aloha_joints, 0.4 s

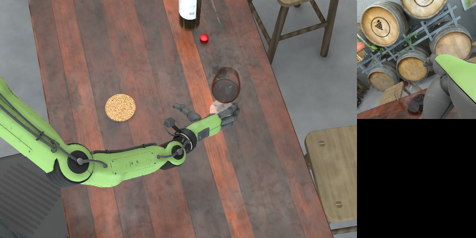R joints -14 56 57 25 133, 453 -590 263, 77 49 -41, 53 -85 0, 96, tips 15 -36 106, 21 130 107, 4 130 108, -13 131 105. Torso joints 928. Camera -234 -910 1750, 37 22 -90, 52 -86 0
[-0.251, 0.978, 0.997, 0.429, 2.324, 1.00, 0.015, -0.036, 0.106, 0.021, 0.130, 0.107, 0.004, 0.130, 0.108, -0.013, 0.131, 0.105, 0.928]

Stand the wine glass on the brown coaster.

[-0.260, 0.989, 1.011, 0.421, 2.335, 1.00, 0.015, -0.036, 0.106, 0.021, 0.130, 0.108, 0.004, 0.130, 0.108, -0.013, 0.131, 0.105, 0.893]
